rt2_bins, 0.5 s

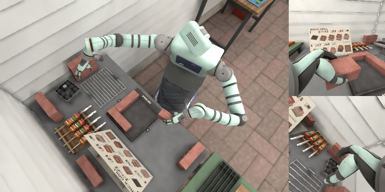R 606 -505 293, 0 -1 -100, 97 -26 0, 73, tips 13 -3 104, 20 81 105, 5 82 105. L 535 49 165, -1 -71 -71, -99 11 -9, 51, tips 13 -7 105, 19 -70 105, 6 -70 105. Base. Camera 971 65 1295, -39 -17 -91, -51 86 6

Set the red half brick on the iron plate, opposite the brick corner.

0 128 128 128 128 128 128 25 128 128 128 128 128 128 128 128 128 118 58 72 126 144 103 141 128 128 128 128 128 128 128 128 128 128 128 128
